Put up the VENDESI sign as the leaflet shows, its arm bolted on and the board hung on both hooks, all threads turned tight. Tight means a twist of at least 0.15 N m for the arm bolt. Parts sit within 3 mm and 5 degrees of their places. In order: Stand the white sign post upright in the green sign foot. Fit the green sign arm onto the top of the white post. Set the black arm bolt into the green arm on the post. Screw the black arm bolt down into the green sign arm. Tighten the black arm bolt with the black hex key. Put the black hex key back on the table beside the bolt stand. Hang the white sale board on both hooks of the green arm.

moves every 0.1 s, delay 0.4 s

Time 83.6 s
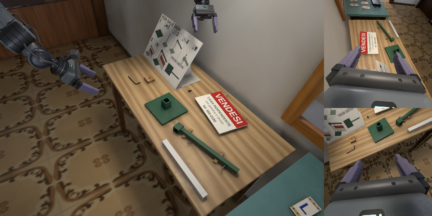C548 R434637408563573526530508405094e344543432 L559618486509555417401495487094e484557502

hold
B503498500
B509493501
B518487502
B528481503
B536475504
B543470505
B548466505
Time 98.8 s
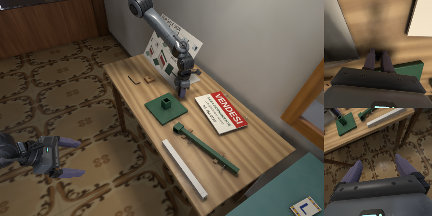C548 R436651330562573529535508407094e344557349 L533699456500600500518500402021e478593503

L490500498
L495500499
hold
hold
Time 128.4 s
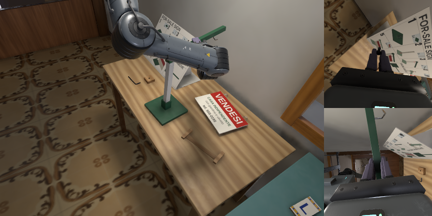C548 R540613451491504599515599497020e483565372 L469639553540590515589466469012e369569572

R498513500
R499511501
R500507501
hold
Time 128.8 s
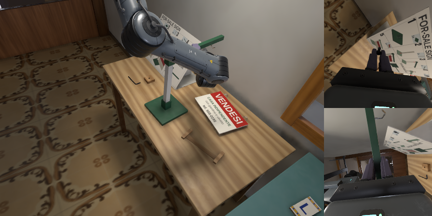C548 R540620451491500600502600500020e489566375 L469639553540590515589466469012e369569572

hold
hold
R500500500500500500532
hold
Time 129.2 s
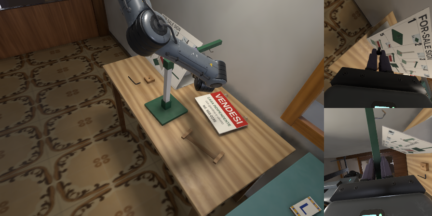C548 R539625451491500600500600500020e492567377 L469639553540590515589466469012e369569572

hold
hold
hold
hold
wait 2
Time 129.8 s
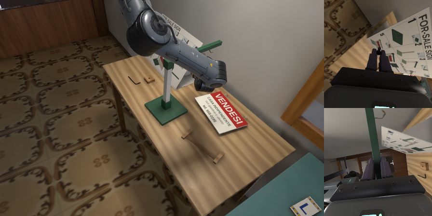C548 R539625451491501600500600499020e492567377 L469639553540590515589466469012e369569572

R502500496 L501497497498500499500
R508500489 L503493492495499499500
R514497481501500499500 L506489484491498498500
R519491472501501498500 L511487472487497496500
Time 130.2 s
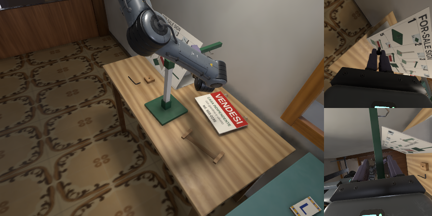C548 R539625451491500600500600500052e492567377 L469639553540590515589466469012e369569572

R517482470498499497500 L513487463484496495500
R510470474496496494500 L515487458482496495500
R505467480496494493500 L517487456482497495500
R503473486496494495500 L517487455482498496500
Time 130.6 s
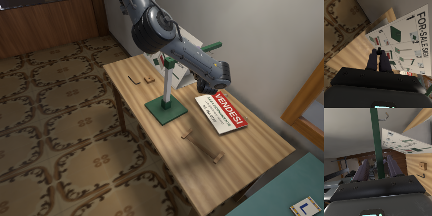C548 R542624447491500600501600501052e497564378 L470637549542590509588462473012e368568573

R502483491498496497500 L517487454482498496500e508510492
R501493496499498499500 L517487454482499496500e509511489
L517487453482499497500
L518486454482499497500
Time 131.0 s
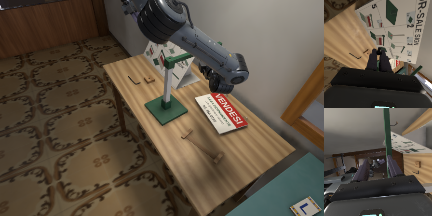C548 R547613435486505599508600496052e501552371 L476631531547587489587452489012e369569573

L518486453482499497500
L518487452482499498500
L519486453482500499500
L519486454481500499500e519514479
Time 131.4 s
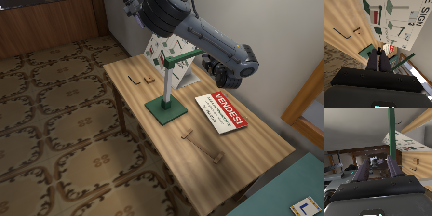C548 R548609433483508598511599494052e502547369 L483625511551580468585447505012e373575568

L518487454481500499500e518512476
L517487455482500499500
L518487456482500499500
L518487457482500500500
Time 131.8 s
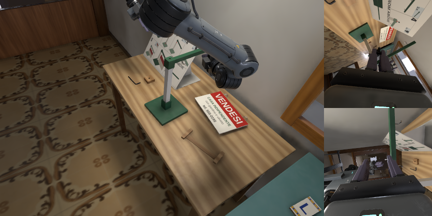C548 R548609433483508598511599494052e502548369 L490619490553567449584449521012e381582561

L517487458482500501500
L517488460482501501500e521507475
L516490461482501502500
L516491463482500502500
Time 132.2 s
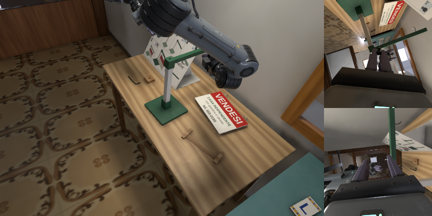C548 R548609433483508598511599494052e502547369 L497614470554550432584457534012e389587550

L515492465482500503500
L514494467483500503500
L514497469483500503500
L513500471483500504500e527505494
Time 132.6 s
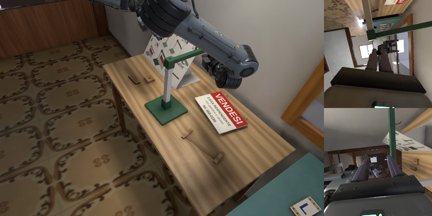C548 R548609433483508598511599494052e502547369 L504609452552532420585471543012e398590539

L510505478485500504500e528507505
R500500501 L506512487489500503500e521505506
L502512493493500502500
hold
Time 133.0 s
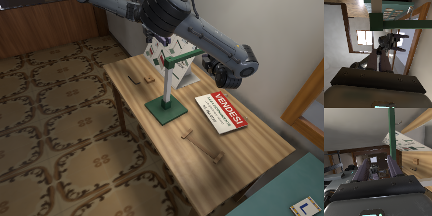C548 R548609433483508598511599494052e502547369 L509606436551512415586488549012e407591530

L500501500
hold
hold
R497501501500496500500 L501505500505500503500
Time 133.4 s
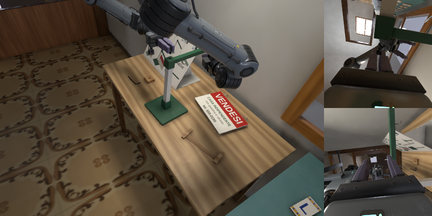C548 R548609433483508598511599494052e502548369 L512610429550500413587502550012e416593530

R495501500500492500500 L502510501510501506500
R495500499499491500500 L502511501511501507500
R495500497498491501500 L501510501510500506500
R496500497 L500506500506500504500
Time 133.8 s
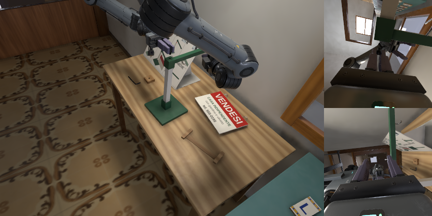C548 R547609433482508598511599494052e502548369 L512610429550501414586502550012e416593530

hold
hold
hold
L500500499497500497500
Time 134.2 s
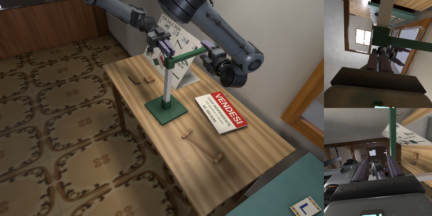C548 R545609432470509595511599494052e512541373 L513615429549518415587501550012e416592530

L500501499494500495500
L499501500493499496500
L499500500494499496500
hold
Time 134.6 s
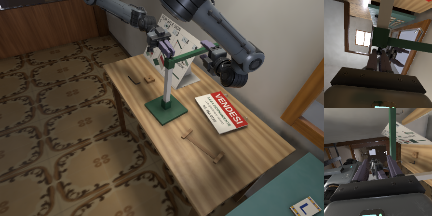C548 R545609432469509595511599494052e513540374 L513615429549518415587501550012e416592530

L500500500499500499500
L500500500
hold
hold
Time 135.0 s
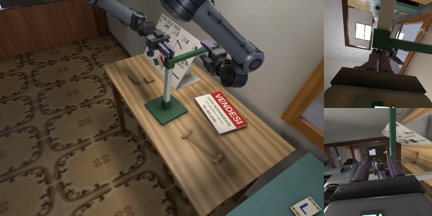C548 R545609432469509595511599494052e513540374 L513615429550507414586501550012e417593530

L500501500
L500503500
L500505500
L500505500
hold
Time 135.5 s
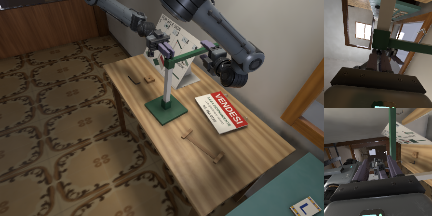C548 R545609432469509595511599494052e513540374 L513615429550507414586501550012e417593531

hold
L501501500500500500516
R500500500
hold
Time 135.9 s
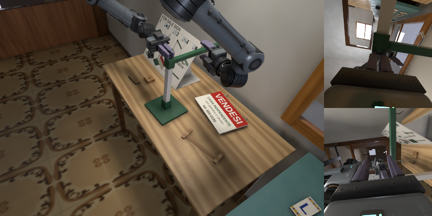C548 R545609432469509595511599494052e513540374 L513617429550507414587501550012e418593531

hold
hold
hold
R499500500500500499474 L499499500
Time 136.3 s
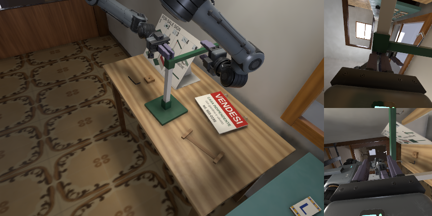C548 R545609432469509595511599494052e513540374 L513617429550506414587501550012e418593531

R499498499498500497500 L500492500
R499495496496501495500 L500482500500500501500
R498494488492502492500 L498470499501501502500
R497493481489502489500 L496462497502503503500
R497494474487502488500 L494458496502502503500e493499499
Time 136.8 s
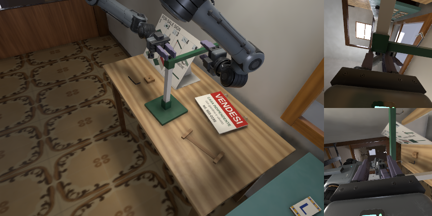C548 R545609432469509595511599494052e512540373 L513617429550507414587501550028e418593531

R498495470487503488500 L493459496501499501500e492499502
R496496468486503490500 L493467497500497499500e490498500
R495497466485503491500 L495476498500496499500e489497496
R496498465485502493500 L498487499500497499500
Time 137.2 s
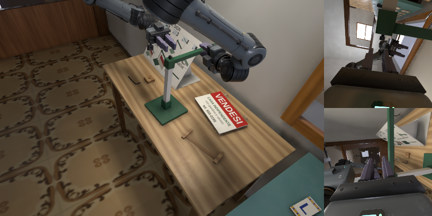C548 R544607428473524593522596482026e502537364 L512605429548509413588502548028e415592530

R495498466484502494500
R496498469484502495500
R496498471483501496500
R497498475483500498500
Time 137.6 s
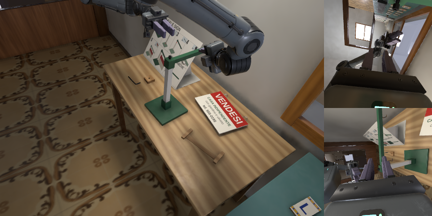C548 R542605414482547586535585460026e490522354 L509590428551511415586502551028e411592530

R498497479483500499500
R498496484482499500500e495493499
R498494488482498502500
R500493493483497503500 L500500500
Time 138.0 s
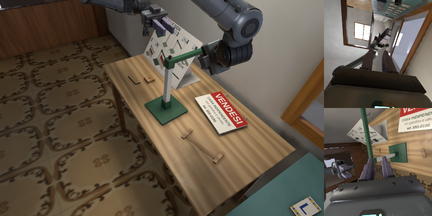C548 R539604400488569572539570440026e484508351 L509589428552510415585502552028e410591530

R500492493484496503500
R499492492487496503500
R498492491491497503500
R499495494495499501500
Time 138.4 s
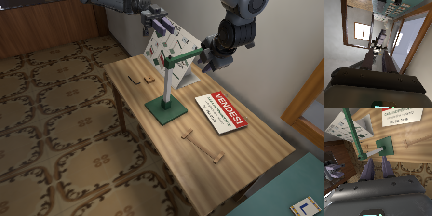C548 R538602392487585551539552424026e482504351 L509589428552510415585502552028e410591530

hold
hold
hold
Le502502503
